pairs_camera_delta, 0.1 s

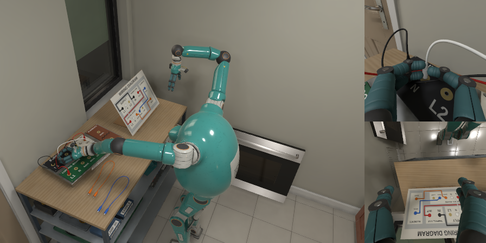R -46 -254 1940, -7 76 64, -38 58 -72, 126, tips 0 -75 146, 12 74 147, -12 74 147. L -732 206 1733, -98 20 1, -12 -66 74, 4, tips 0 12 130, 12 -7 131, -12 -11 132. Base. Camera 1386, 7 -76 -64

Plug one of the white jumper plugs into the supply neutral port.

R: position x=-1 y=+0 z=+0 | L: position x=+3 y=+11 z=+9 rotation rx=-0.3 ry=+1.0 rz=-0.4 grip=-4 thumb thumb_x=+0 thumb_y=-18 thumb_z=-15 index index_x=+0 index_y=+14 index_z=-9 middle middle_x=+0 middle_y=+17 middle_z=-12 | base forward=+0 left=+0 turn_left=+0.0
